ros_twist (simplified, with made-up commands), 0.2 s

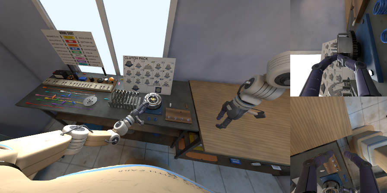R 361 -324 992, 0 0 -100, -92 38 0, 27, tips 0 -22 146, 0 22 146. L 497 51 881, 82 -58 4, 2 -3 -100, 0, tips 0 4 144, 0 -8 146. Base. Head 8 49. Camera 92 9 1440, 65 9 -76, 14 -99 0

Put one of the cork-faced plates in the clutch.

right_twist: {linear: {x: 0.001, y: 0.000, z: 0.000}, angular: {x: 0.00, y: 0.00, z: 0.00}}
right_gripper: {position: 0.028}
right_thumb: {thumb_x: 0.000, thumb_y: 0.000, thumb_z: 0.000}
right_index: {index_x: 0.000, index_y: 0.000, index_z: 0.000}
left_twist: {linear: {x: 0.000, y: -0.001, z: -0.014}, angular: {x: 0.00, y: 0.00, z: 0.00}}
left_gripper: {position: 0.000}
left_thumb: {thumb_x: 0.000, thumb_y: 0.007, thumb_z: 0.013}
left_index: {index_x: 0.000, index_y: 0.003, index_z: -0.006}
cmd_vel: {linear: {x: 0.000, y: 0.000}, angular: {z: 0.00}}
head: {pan: 0.00, tilt: 0.00}
